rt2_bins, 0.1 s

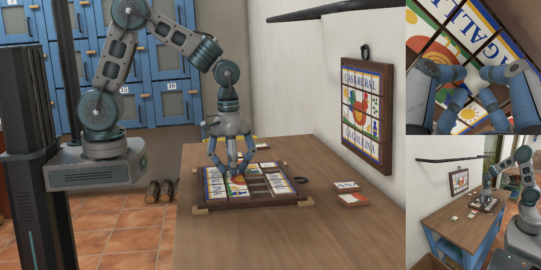R 439 -166 859, 0 0 -100, 1 100 0, 32, tips 0 -26 157, 25 0 157, 0 25 157, -25 0 157. Base. Camera 354 -1337 1224, 1 97 -22, 100 -3 -8

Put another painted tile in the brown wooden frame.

0 129 133 130 128 128 128 187 128 128 128 128 128 128 128 128 128 128 128 128 128 128 128
